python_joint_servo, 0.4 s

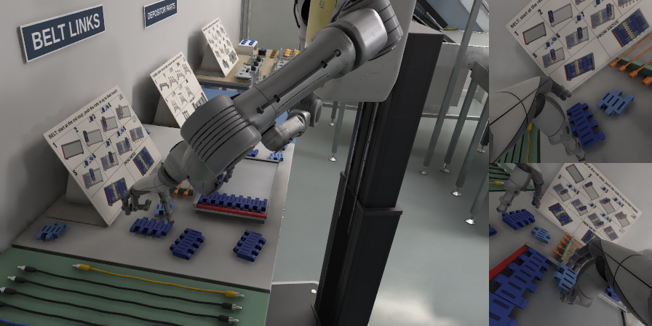R joints -7 13 -61 115 -38 -89 72, 365 -61 68, 4 -2 -100, 96 -28 4, 45, tips 14 20 134, 26 81 135, 7 81 135, -11 46 60. L joints 59 44 -111 104 -1 -49 107, 551 110 56, 3 -2 -100, -94 33 -3, 104, tips 9 11 133, 25 -111 135, 7 -113 135, -11 -43 71. Torso joints 941. Base. Camera 429 1035 729, -12 -87 -48, -99 10 6
right.servo_j([-0.122, 0.221, -1.056, 2.001, -0.658, -1.553, 1.262])
right.gripper.move(0.045)
right.move_thumb(0.014, 0.020, 0.134)
right.move_index(0.026, 0.081, 0.135)
right.move_middle(0.007, 0.081, 0.135)
right.move_ring(-0.011, 0.046, 0.060)
left.servo_j([1.024, 0.776, -1.931, 1.819, -0.020, -0.851, 1.870])
left.gripper.move(0.104)
left.move_thumb(0.009, 0.011, 0.133)
left.move_index(0.025, -0.111, 0.135)
left.move_middle(0.007, -0.113, 0.135)
left.move_ring(-0.011, -0.043, 0.071)
torso.move(0.941)
base.move(0.000, 0.000, 0.000)

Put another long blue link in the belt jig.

right.servo_j([-0.118, 0.216, -1.057, 1.990, -0.661, -1.557, 1.260])
right.gripper.move(0.030)
right.move_thumb(0.015, 0.032, 0.132)
right.move_index(0.025, 0.075, 0.134)
right.move_middle(0.007, 0.075, 0.134)
right.move_ring(-0.011, 0.046, 0.061)
left.servo_j([1.011, 0.768, -1.928, 1.799, -0.029, -0.844, 1.871])
left.move_index(0.025, -0.113, 0.135)
